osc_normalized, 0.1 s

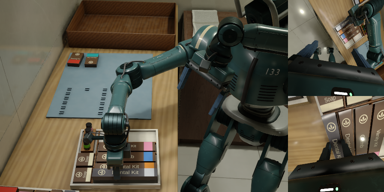R 579 -221 63, 0 0 -100, -79 -61 0, 33. L 419 -47 349, 24 -21 -95, -18 -97 17, 110. Base. Camera 1110 297 956, -62 -48 -62, -61 80 0

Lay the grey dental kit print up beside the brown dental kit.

[-0.002, -0.001, -0.017, -0.004, 0.005, 0.000, 0.44, 0.000, 0.000, 0.000, 0.000, 0.000, 0.000, -1.00, 0.000, 0.000, 0.000]
